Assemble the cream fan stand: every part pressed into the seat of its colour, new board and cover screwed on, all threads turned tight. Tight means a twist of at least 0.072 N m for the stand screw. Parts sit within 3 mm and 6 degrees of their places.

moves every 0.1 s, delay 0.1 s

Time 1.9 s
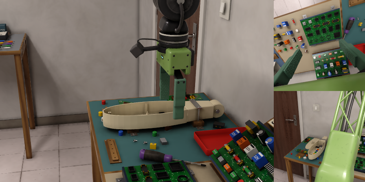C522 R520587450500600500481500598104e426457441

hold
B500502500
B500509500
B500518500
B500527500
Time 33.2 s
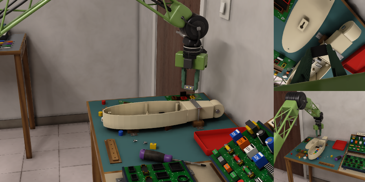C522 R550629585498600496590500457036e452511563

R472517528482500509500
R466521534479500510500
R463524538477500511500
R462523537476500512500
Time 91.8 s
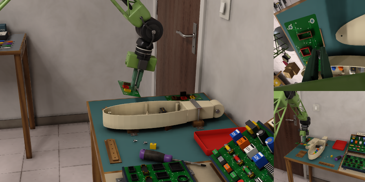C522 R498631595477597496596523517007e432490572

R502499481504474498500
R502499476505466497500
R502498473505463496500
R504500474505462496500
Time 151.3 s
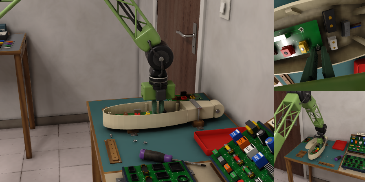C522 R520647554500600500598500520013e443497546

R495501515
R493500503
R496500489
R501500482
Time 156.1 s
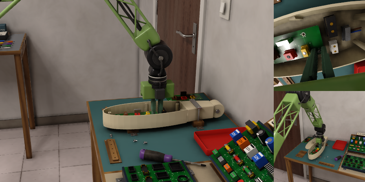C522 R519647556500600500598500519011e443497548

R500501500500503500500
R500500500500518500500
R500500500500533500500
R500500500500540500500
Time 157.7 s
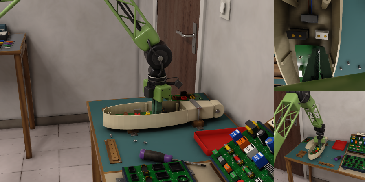C522 R519647556500600500549500413009e443497548

hold
hold
R500499500
R500494500
R500484500
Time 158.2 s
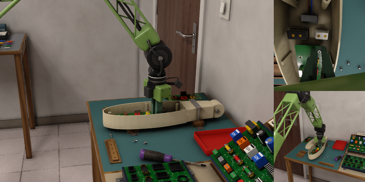C522 R519647556500600500549500413012e443497548

R499476498
R498475494500499500500
R494482484500496500500
R489491471500492500500
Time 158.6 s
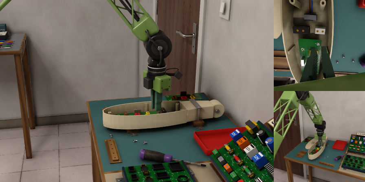C522 R518637553500600500551500414012e437490545

R485501461500489500500
R484510457500488501500
R484520458500488501500
R485530461499489500500
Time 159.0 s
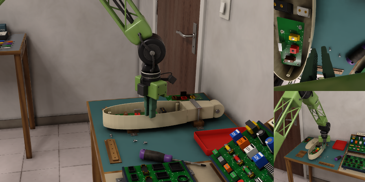C522 R511639537500600500564500423012e436488537

R488533469499492500500
R492526480500495500500
R496516489500497500500
R498506496
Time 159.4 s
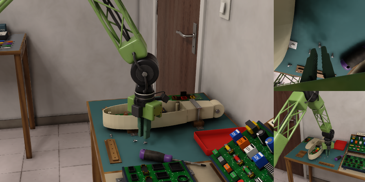C522 R507652525500600500572500431012e441493528

hold
R500500500
hold
R500502500500504500500
R500506501500511500500
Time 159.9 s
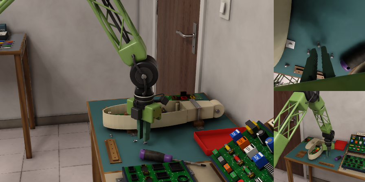C522 R506652525500600500572500430012e441494528

R500510501500513500500
R500512500500510500500
R499509500500505500496
R500504500
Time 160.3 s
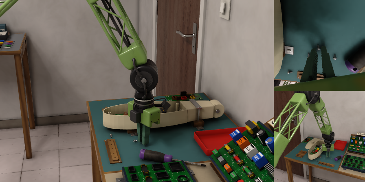C522 R506656525500600500560500420012e443496528

hold
hold
hold
hold
R499496502500498500500
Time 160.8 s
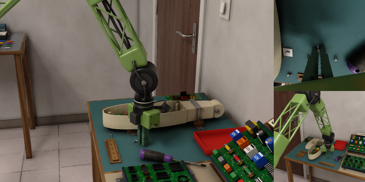C522 R506657525500600500559500420008e444497528

R497488504500493500500
R494480508500483500500
R491476514500471500500
R488475518500463500500
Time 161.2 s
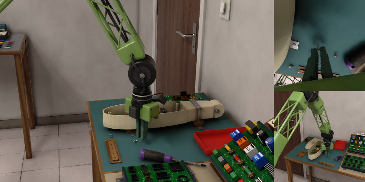C522 R505651528500600500574500432008e440493529

R486474519500459500500
R487475518500461500500
R489478517500466500500
R492488512500474501500
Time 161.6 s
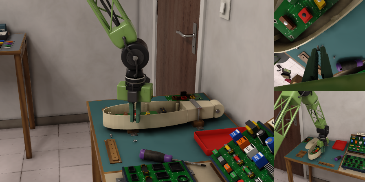C522 R499640536501600500599499485008e432484535

R495500507500485501500
R498513503500493500500
R499522501
R500521500
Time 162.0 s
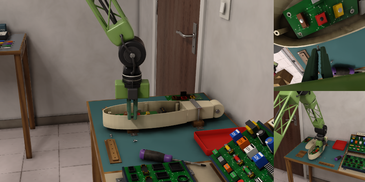C522 R497641539500600500600500506008e430483537

R500511500
hold
hold
hold
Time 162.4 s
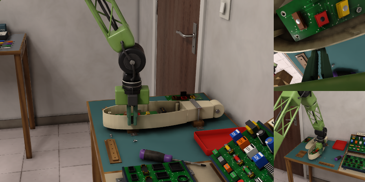C522 R497646539500600500600500506008e433486537

R500496501
R500494502
R500492502
R500493502
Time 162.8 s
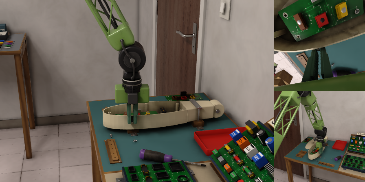C522 R497644540500600500600500506008e432485538

R500493502
R500493503
R500493502
R500494502
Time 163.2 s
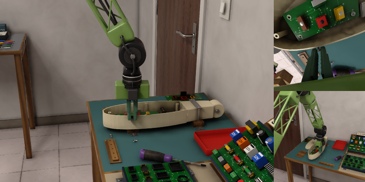C522 R497641540500600500600500506008e431483538

R500496502
R500498503
R500498503
R500499504
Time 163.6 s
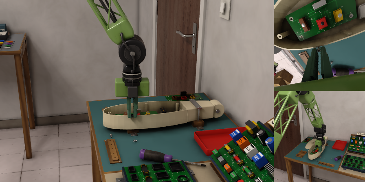C522 R497639541500600500600500505008e429482539

R500499503
R500498502
R500491500
R499483500
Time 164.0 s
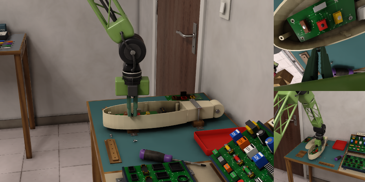C522 R497637542500600500600500506008e428481539

R497481504501496500500
R493486511500490500497
R486494522500480500500
R479498532500471500500
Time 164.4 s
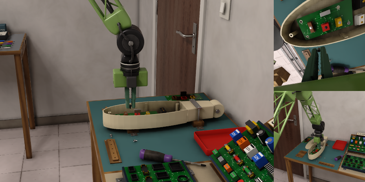C522 R495631546500600500599500517008e424478540

R478501533500470501500
R481505530500473500500
R487517520500481500500
R492526510500490500500
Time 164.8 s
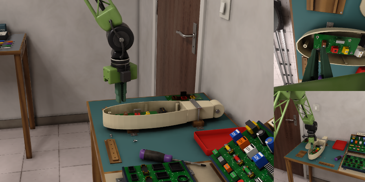C522 R486633559501600500583500556007e420475549

R498530504
R499524501
R500514500
R500505499
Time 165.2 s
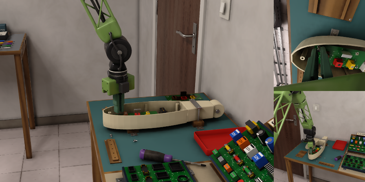C522 R485645561500600500580500560007e427481552

hold
hold
R500502500
R500504500
